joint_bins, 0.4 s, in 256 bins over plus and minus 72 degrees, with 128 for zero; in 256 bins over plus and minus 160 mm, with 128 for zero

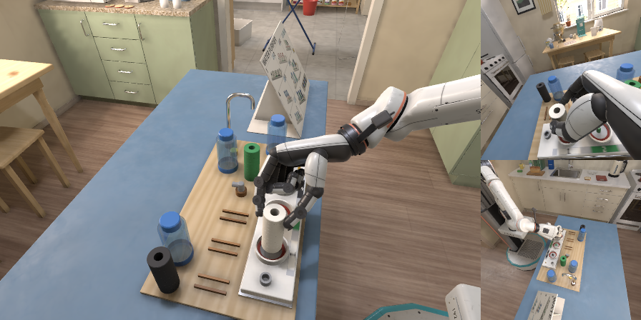R joints 33 3 124 60 62 -70, 582 -55 160, 19 74 -65, 97 -24 1, 22, tips 21 37 176, 21 95 178, 9 64 89, -14 61 79, -31 59 72. Torso joints 366. Base. Camera 543 294 606, 22 -72 -66, -96 -28 -2

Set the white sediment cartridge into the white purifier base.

128 129 129 130 127 126 13 128 128 128 128 128 128 128 128 128 128 128 128 128 128 128 128 128 128 128
